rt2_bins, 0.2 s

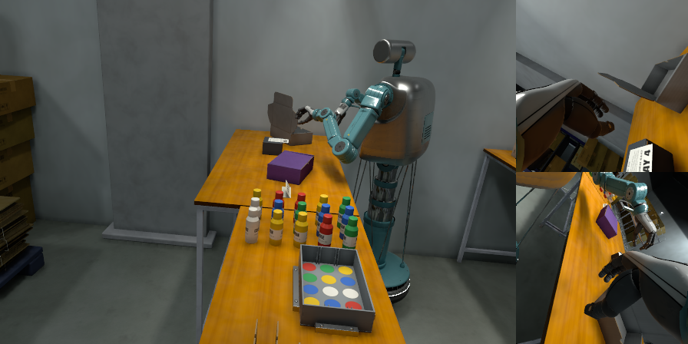R 399 -128 138, 28 5 -96, 2 100 5, 59, tips 15 10 124, 21 84 125, 4 84 126. L 485 178 200, 75 -1 -66, -58 48 -66, 20, tips 15 -29 125, 21 -64 125, 4 -64 125. Base. Camera -562 2072 658, 53 -77 -34, -81 -58 6

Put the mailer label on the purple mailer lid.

0 128 128 128 128 128 128 96 128 128 128 128 128 128 128 128 128 135 130 125 117 118 150 201 128 128 128 128 128 128 128 128 128 128 128 128
